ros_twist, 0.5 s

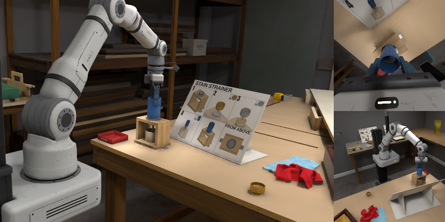R 656 129 193, 0 0 -100, -62 -79 0, 56. Camera -486 -833 506, 77 60 -23, 62 -78 5

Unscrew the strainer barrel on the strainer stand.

twist: {linear: {x: 0.000, y: 0.000, z: -0.005}, angular: {x: 0.00, y: 0.00, z: 0.09}}
gripper: {position: 0.046}
